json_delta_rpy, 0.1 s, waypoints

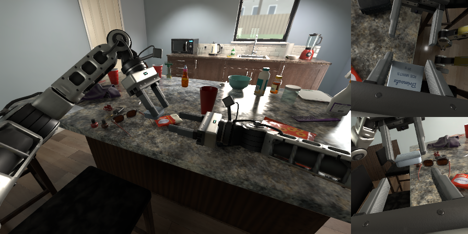R 478 176 128, 0 100 0, 100 0 0, 73. L 479 239 161, 0 -56 -83, -100 1 -1, 56. Camera 124 35 358, 80 34 -49, 39 -92 0

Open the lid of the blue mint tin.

{"right": {"position": {"x": -1.0, "y": 19.6, "z": 0.0}, "rotation": {"roll": -0.4, "pitch": -0.5, "yaw": 0.5}}, "left": {"position": {"x": 0.2, "y": 0.2, "z": -0.2}, "rotation": {"roll": 0.1, "pitch": 0.2, "yaw": 0.4}, "grip": 0.39}}
